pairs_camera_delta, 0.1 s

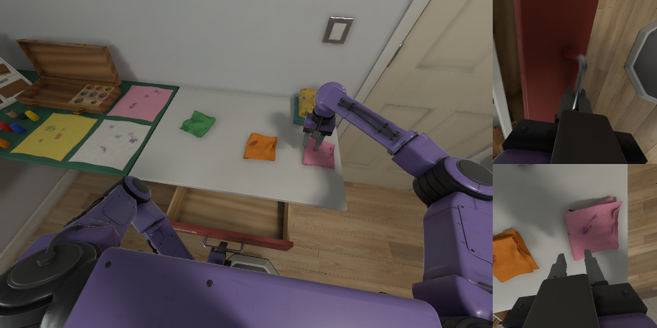R 252 -83 707, 3 55 84, 97 19 -16, 36. L -85 308 672, 11 -16 98, -11 98 17, 12. Base. Head 9 57. Camera 1439, 0 -54 -84

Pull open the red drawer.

R: position x=+0 y=+0 z=-1 | L: position x=-3 y=+22 z=-14 rotation rx=-0.4 ry=+0.2 rz=+0.4 grip=-4 | base forward=+0 left=+0 turn_left=+0.0
